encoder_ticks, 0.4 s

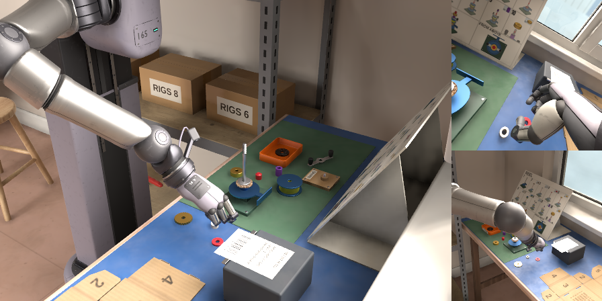R joints 99 68 41 112 19 24 -68, 474 -204 44, 6 37 -93, 99 -16 0, 16, tips 14 20 91, 14 59 92, 6 37 62, -8 34 55. Torso joints 742. Base. Camera 931 -831 652, -50 70 -51, 82 57 -1
3172,2822,2519,3325,2262,2322,1273,16,14,20,91,14,59,92,6,37,62,-8,34,55,742,0,0,2048

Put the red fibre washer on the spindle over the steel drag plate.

3165,2836,2499,3253,2253,2243,1259,16,14,19,91,14,59,92,6,37,62,-8,34,55,742,0,0,2048
